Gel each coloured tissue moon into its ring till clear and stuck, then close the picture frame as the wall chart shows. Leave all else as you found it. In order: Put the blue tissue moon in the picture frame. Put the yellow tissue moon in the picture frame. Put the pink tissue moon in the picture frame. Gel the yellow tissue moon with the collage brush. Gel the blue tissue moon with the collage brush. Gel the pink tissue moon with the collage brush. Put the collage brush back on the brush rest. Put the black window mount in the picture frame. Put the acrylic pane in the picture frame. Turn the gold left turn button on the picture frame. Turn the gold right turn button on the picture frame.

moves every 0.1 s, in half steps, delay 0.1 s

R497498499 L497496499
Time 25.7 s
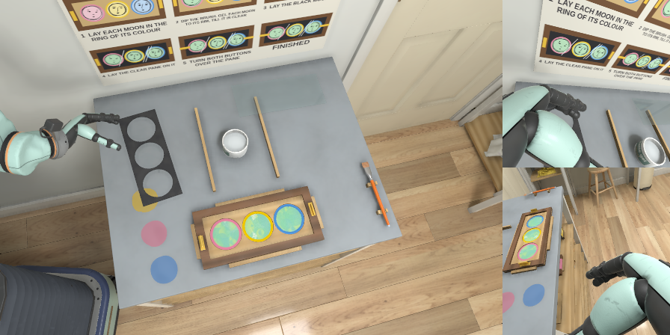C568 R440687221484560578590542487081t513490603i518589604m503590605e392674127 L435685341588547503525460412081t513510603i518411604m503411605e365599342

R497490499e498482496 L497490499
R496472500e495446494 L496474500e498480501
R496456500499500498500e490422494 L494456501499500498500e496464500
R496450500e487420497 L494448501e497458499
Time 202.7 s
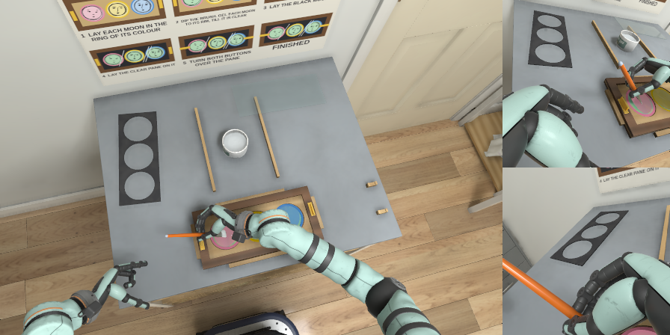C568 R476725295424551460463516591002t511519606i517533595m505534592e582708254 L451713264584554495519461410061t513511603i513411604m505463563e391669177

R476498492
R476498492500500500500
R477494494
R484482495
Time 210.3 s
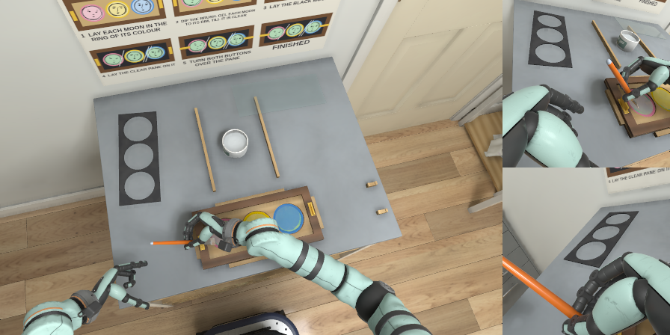C568 R471722290424551460463517591002t511519606i517533595m505534592e578709252 L451713264584554495519461410061t513511603i513411604m505463563e392669177

hold
hold
hold
hold
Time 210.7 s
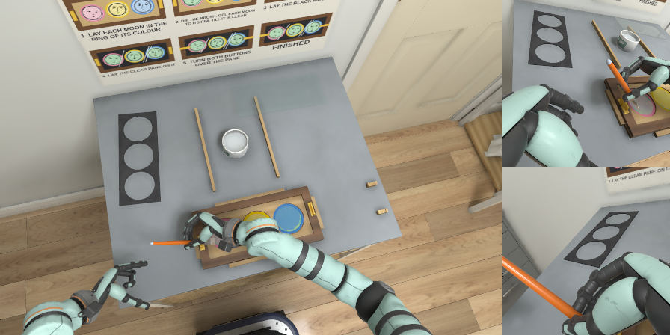C568 R471722290424551460463517591002t511519606i517533595m505534592e578709252 L451713264584554495519461410061t513511603i513411604m505463563e392669177

hold
hold
hold
hold
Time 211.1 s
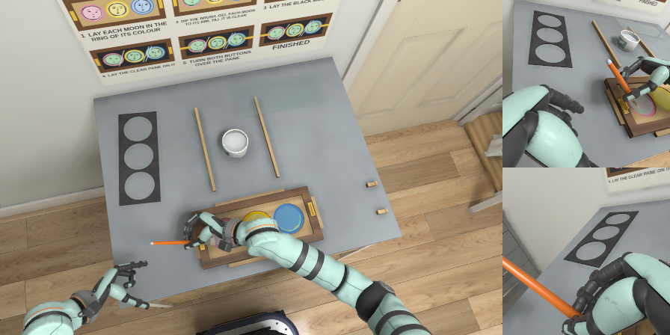C568 R471722290424551460463517591002t511519606i517533595m505534592e578709252 L451713264584554495519461410061t513511603i513411604m505463563e392669177

hold
hold
R504480507
R507462519
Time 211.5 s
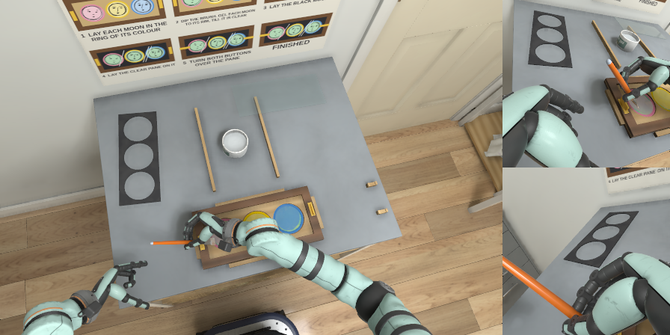C568 R471721291424551460463517591002t511519606i517533595m505534592e578709253 L451713264584554495519461410061t513511603i513411604m505463563e392669177

R511450535503502501500
R515446553504504500500
R520460572509508500500
R524478589514514502500
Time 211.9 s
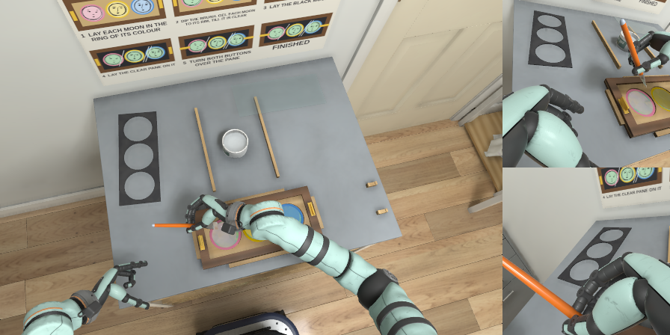C568 R474711303423553464466513593002t511519606i517533595m505534592e579703260 L451713264584554495519461410061t513511603i513411604m505463563e392669177

R525488595516516501500
R527492594516516501500
R527492596517516503500
R526492597517518503500
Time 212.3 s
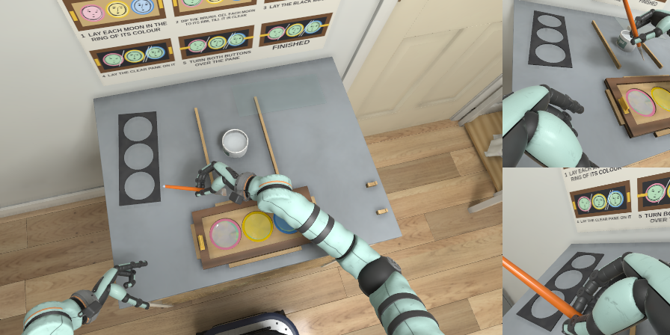C568 R479710325419555480477502597002t511519606i517533595m505534592e578698266 L451713264584554495519461410061t513511603i513411604m505463563e391669177

R526494597518518500500
R525494595518518500500
R526492592516518501500
R523496587516516501500
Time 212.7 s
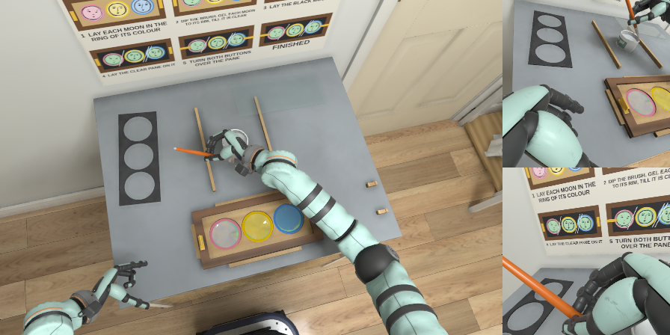C568 R484708347417556497489490599002t511519606i517533595m505534592e574692272 L451713264584554495519461410061t513511603i513411604m505463563e391669177

R519510569513512500500
R513524545509510500500
R509538522
R505544506
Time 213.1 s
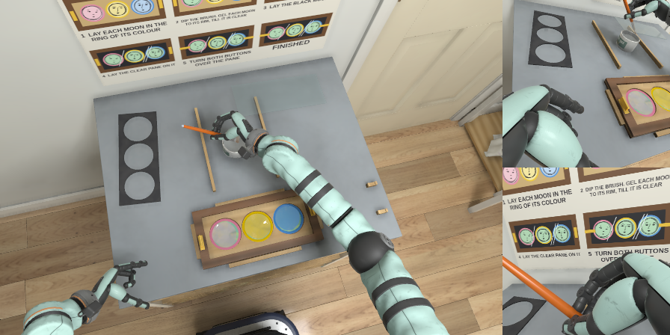C568 R487712359417555505495483598002t511519606i517533595m505534592e570687275 L451714264584554495519461410061t513511603i513411604m505463563e391669177

R504540500502502499500
R504532498
R503516496
hold
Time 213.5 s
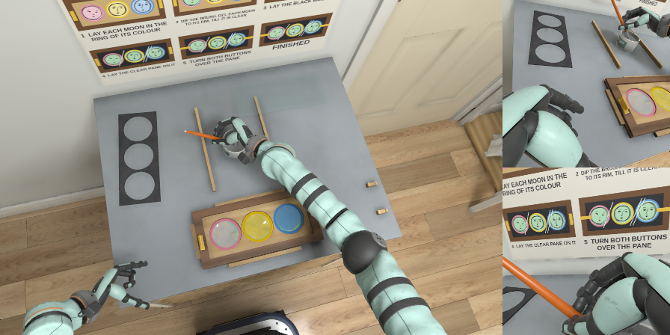C568 R487721359417556507496482598002t511519606i517533595m505534592e566686275 L451713264584554495519461410061t513511603i513411604m505463563e391669177

hold
hold
hold
hold
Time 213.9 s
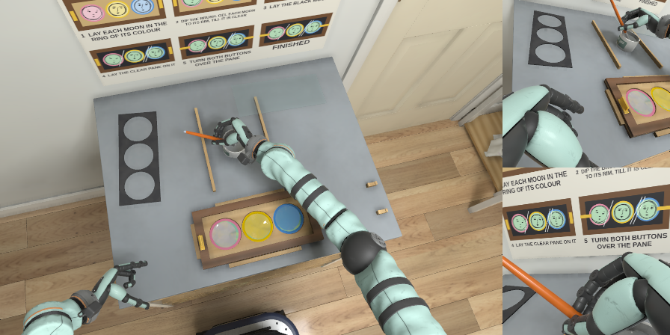C568 R487721359417556507496482598002t511519606i517533595m505534592e566686275 L451713264584554495519461410061t513511603i513411604m505463563e391669177

hold
R502494495
hold
hold
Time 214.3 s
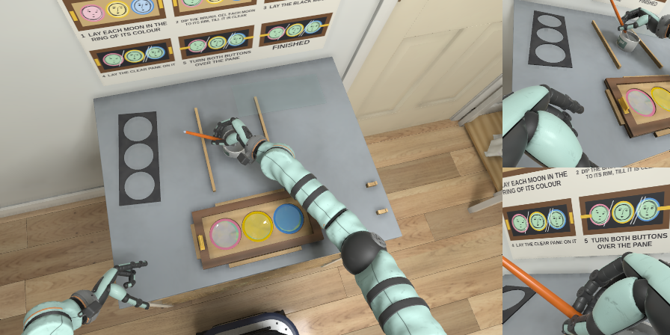C568 R487721359417556507496482598002t511519606i517533595m505534592e567686275 L451713264584554495519461410061t513511603i513411604m505463563e391669177

hold
hold
hold
hold
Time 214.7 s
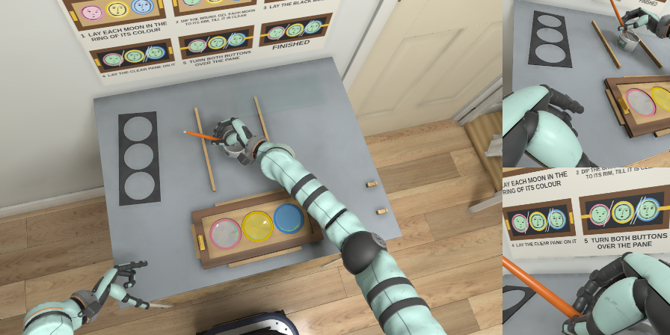C568 R487721359417556507496482598002t511519606i517533595m505534592e567686275 L451713264584554495519461410061t513511603i513411604m505463563e391669177

hold
hold
hold
hold
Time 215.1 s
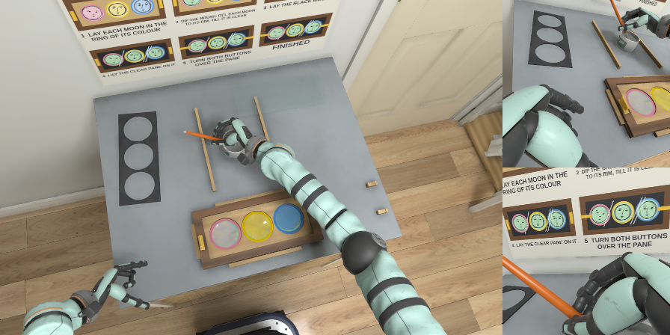C568 R487721359417556507496482598002t511519606i517533595m505534592e567686275 L451713264584554495519461410061t513511603i513411604m505463563e391669177

hold
hold
hold
hold
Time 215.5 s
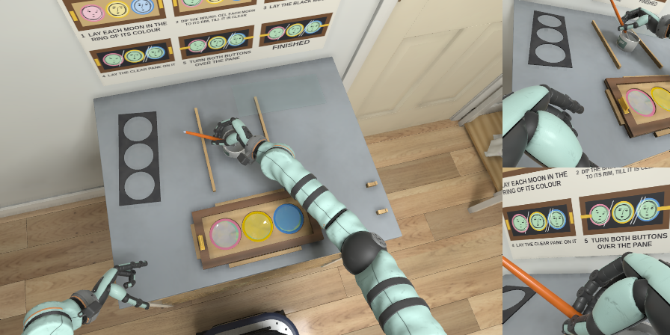C568 R487721359417556507496482598002t511519606i517533595m505534592e567686275 L451713264584554495519461410061t513511603i513411604m505463563e391669177

hold
hold
hold
hold
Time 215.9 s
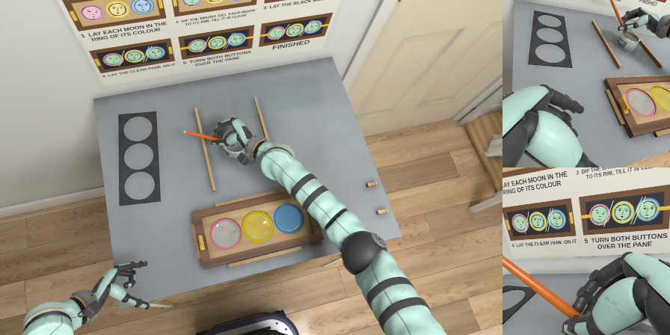C568 R487721359417556507496482598002t511519606i517533595m505534592e567686275 L451713264584554495519461410061t513511603i513411604m505463563e391669177

hold
hold
hold
hold
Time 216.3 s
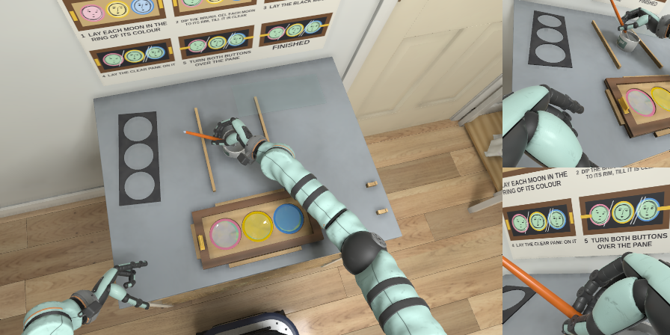C568 R487721359417556507496482598002t511519606i517533595m505534592e567686275 L451713264584554495519461410061t513511603i513411604m505463563e391669177

hold
R503478496
R503458496
R502446495498498501500
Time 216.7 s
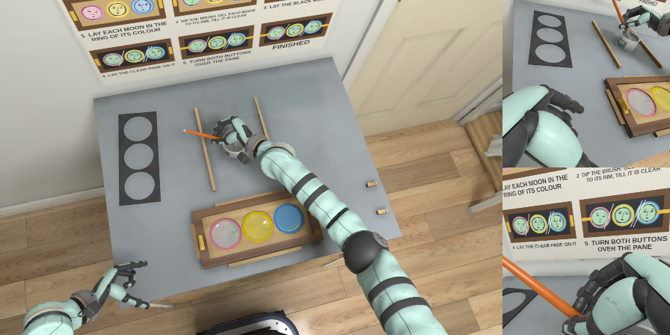C568 R487717359417556507496482598002t511519606i517533595m505534592e569686275 L451713264584554495519461410061t513511603i513411604m505463563e391669177

R502442490496496502500
R497458477489488501500
R496478464481480498500
R492490457477476498500
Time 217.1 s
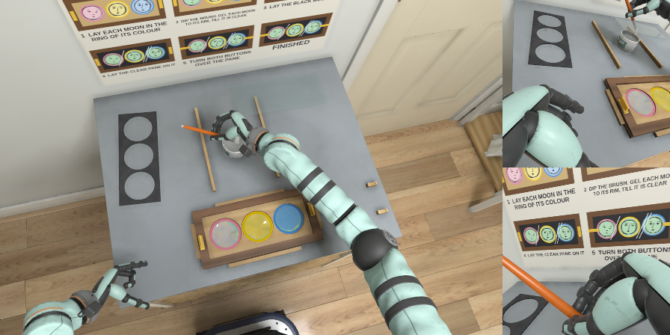C568 R486709354417556495488491599002t511519606i517533595m505534592e573685277 L451713264584554495519461410061t513511603i513411604m505463563e391669177

R491494455475476499500
R491496455475474499500
R491498451478474500500
R490504436480478501500e511502499
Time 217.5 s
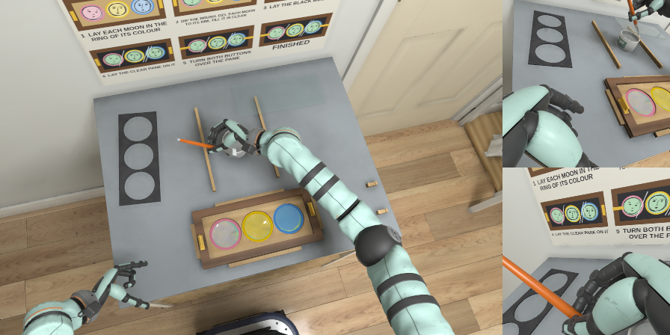C568 R484709346421554473472507596002t511519606i517533595m505534592e573683278 L451713264584554495519461410061t513511603i513411604m505463563e391669177

R492508421482482500500e523512493
R495512413
R495516409496496500500
R493518405
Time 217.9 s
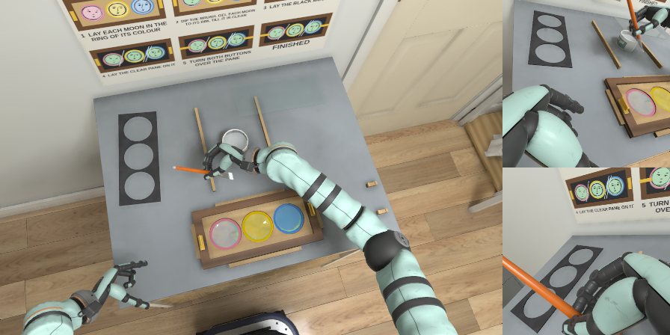C568 R482712326424551460463516591002t511519606i517533595m505534592e581688274 L451713264584554495519461410061t513511603i513411604m505463563e392669177

R493518405
R493518405
R494518407
R495518418
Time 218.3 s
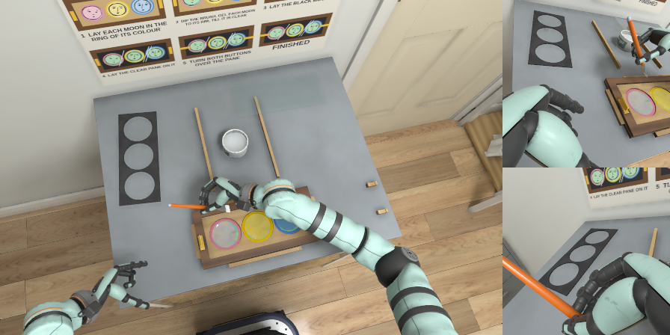C568 R480717305424551460463517591002t511519606i517533595m505534592e587697266 L451713264584554495519461410061t513511603i513411604m505463563e392669177

R496518433
R497522459
R500524482
R501514493
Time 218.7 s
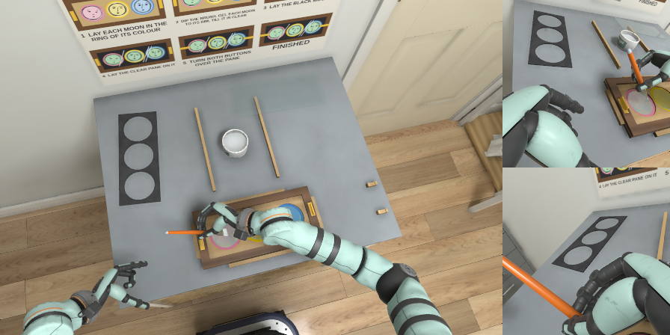C568 R479722295424551459463517591002t511519606i517533595m505534592e588702260 L451713264584554495519461410061t513511603i513411604m505463563e392669177

R501502497
hold
hold
hold
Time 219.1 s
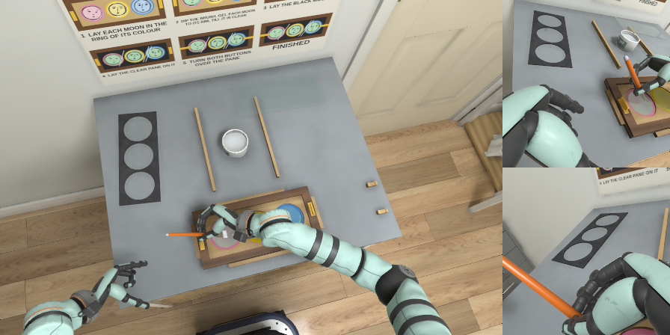C568 R479723295424551459462517591002t511519606i517533595m505534592e588703260 L451713264584554495519461410061t513511603i513411604m505463563e392669177

hold
R503498501
hold
hold
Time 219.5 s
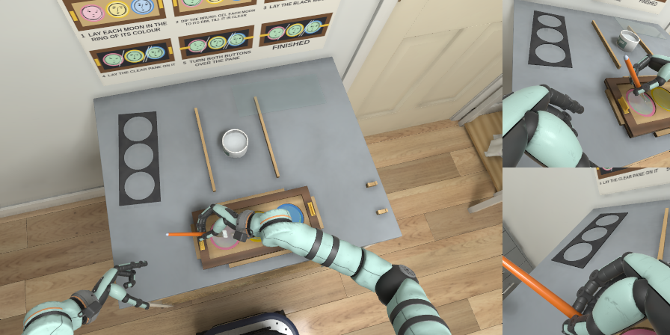C568 R479723295424551459462517591002t511519606i517533595m505534592e588702260 L451713264584554495519461410061t513511603i513411604m505463563e392669177

hold
hold
hold
hold
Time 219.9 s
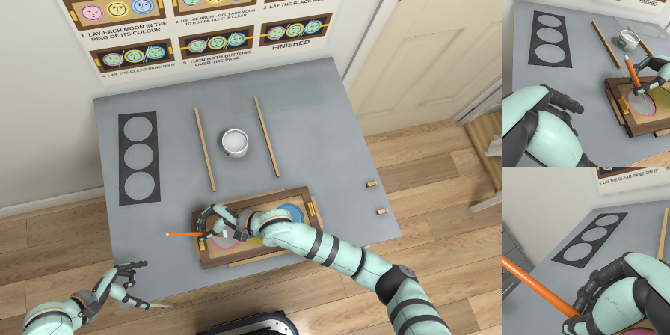C568 R479723295424551459462517591002t511519606i517533595m505534592e588702260 L451713264584554495519461410061t513511603i513411604m505463563e392669177

hold
hold
hold
hold
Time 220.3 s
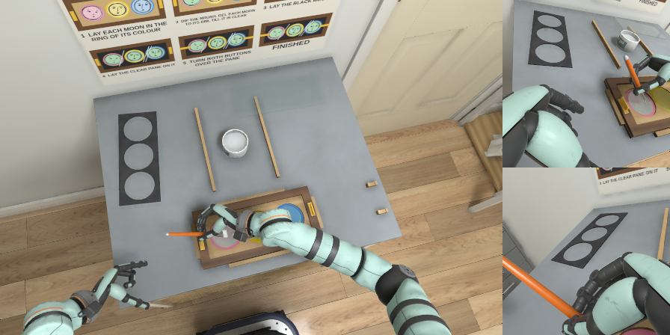C568 R479723295424551459462517591002t511519606i517533595m505534592e588702260 L451713264584554495519461410061t513511603i513411604m505463563e392669177

hold
hold
hold
hold
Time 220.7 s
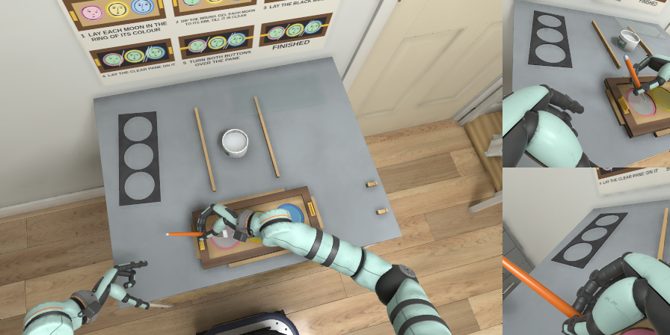C568 R479723295424551459462517591002t511519606i517533595m505534592e588702260 L451713264584554495519461410061t513511603i513411604m505463563e392669177

hold
hold
R502504499
R503512501502500499500
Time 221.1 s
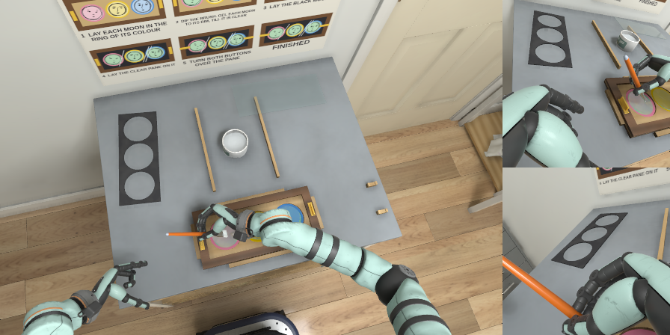C568 R479724296424551459462517591002t511519606i517533595m505534592e588703260 L451713264584554495519461410061t513511603i513411604m505463563e392669177

hold
hold
hold
hold
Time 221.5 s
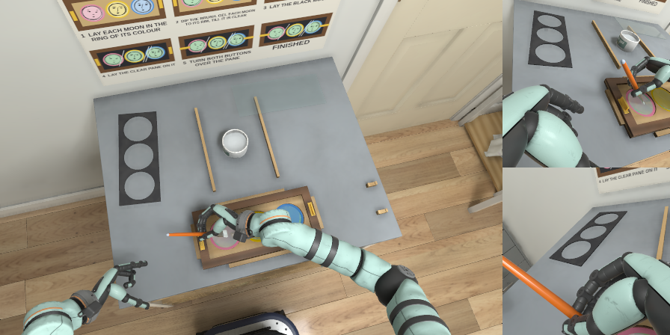C568 R479725296424551460462516591002t511519606i517533595m505534592e588703260 L451713264584554495519461410061t513511603i513411604m505463563e392669177

hold
hold
hold
hold
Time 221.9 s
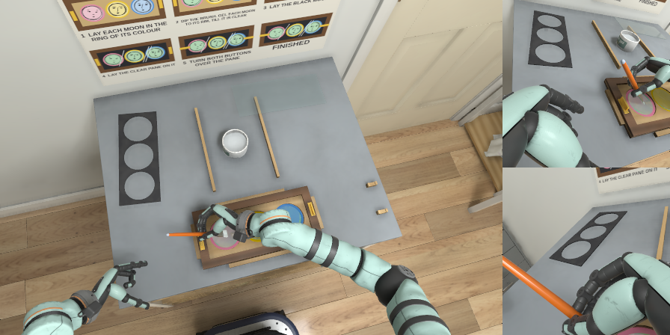C568 R479725296424551460462516591002t511519606i517533595m505534592e588703260 L451713264584554495519461410061t513511603i513411604m505463563e392669177

hold
hold
hold
hold
